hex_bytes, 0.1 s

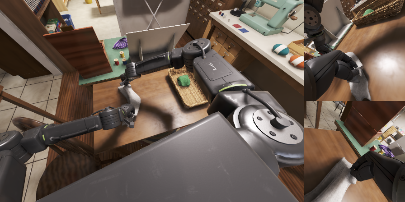R -173 548 449, -5 100 -4, -67 0 74, 0, tips 13 40 102, 17 48 106, 3 46 105, -10 41 102, -23 43 92. L -112 548 230, 6 100 -1, -24 0 -97, 0, tips 14 -38 102, 17 -50 106, 3 -47 105, -10 -43 102, -23 -44 91. Base. Head -25 59. Camera 607, 0 86 51, 100 0 0

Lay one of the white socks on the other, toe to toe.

83680D85C7FC7F97FFFFF8008008008008008008008008008008008008008008007BD81185480B7F5802FFF800800800800800800800800800800800800800800800800800800800800
